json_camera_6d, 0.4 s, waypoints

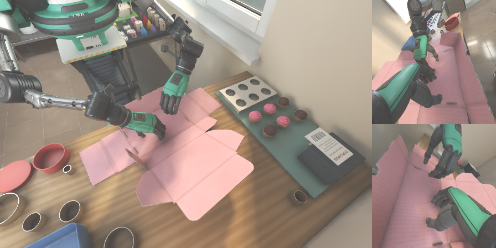R -134 35 630, 3 59 80, 97 -22 12, 42, tips 15 19 124, 21 76 125, 4 77 125, -13 77 122, -28 79 109. L -60 -74 657, -7 64 77, 51 -64 58, 44, tips 15 -17 124, 21 -76 125, 4 -77 125, -13 -77 122, -27 -79 109. Base. Camera 1397, 0 -59 -81
{"right": {"position": [-0.134, 0.035, 0.630], "rotation": [-0.247, -0.775, 0.582, 0.969, -0.216, 0.124], "gripper": 0.042, "thumb": [0.015, 0.019, 0.124], "index": [0.021, 0.076, 0.125], "middle": [0.004, 0.077, 0.125], "ring": [-0.013, 0.077, 0.122], "little": [-0.028, 0.079, 0.109]}, "left": {"position": [-0.060, -0.074, 0.657], "rotation": [-0.859, -0.431, 0.277, 0.507, -0.636, 0.581], "gripper": 0.044, "thumb": [0.015, -0.017, 0.124], "index": [0.021, -0.076, 0.125], "middle": [0.004, -0.077, 0.125], "ring": [-0.013, -0.077, 0.122], "little": [-0.027, -0.079, 0.109]}, "base": [0.000, 0.000, 0.000]}

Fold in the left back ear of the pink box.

{"right": {"position": [-0.138, 0.042, 0.640], "rotation": [-0.242, -0.782, 0.574, 0.970, -0.213, 0.119], "gripper": 0.057, "thumb": [0.020, 0.004, 0.125], "index": [0.021, 0.077, 0.126], "middle": [0.004, 0.076, 0.126], "ring": [-0.013, 0.078, 0.122], "little": [-0.028, 0.079, 0.109]}, "left": {"position": [-0.025, -0.107, 0.618], "rotation": [-0.941, -0.310, 0.136, 0.324, -0.705, 0.631], "gripper": 0.043, "thumb": [0.015, -0.017, 0.124], "index": [0.021, -0.077, 0.125], "middle": [0.004, -0.077, 0.125], "ring": [-0.013, -0.077, 0.122], "little": [-0.027, -0.079, 0.109]}, "base": [0.000, 0.000, 0.000]}
